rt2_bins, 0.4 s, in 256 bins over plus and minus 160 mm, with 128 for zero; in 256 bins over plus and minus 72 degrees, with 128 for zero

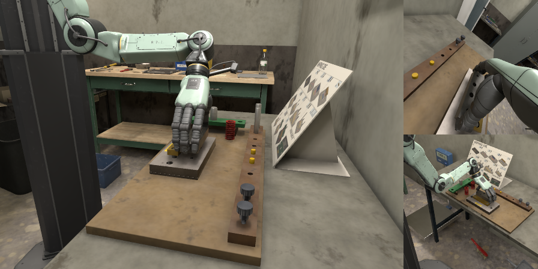R 454 378 79, 2 2 -100, 79 -61 0, 115, tips 17 -19 143, 29 139 141, 6 139 143, -18 128 144. Base. Camera 1065 107 321, -86 39 -33, 41 91 2

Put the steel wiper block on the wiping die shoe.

0 128 127 133 128 128 128 0 128 128 128 128 128 128 128 128 128 128 125 129 128 128 128
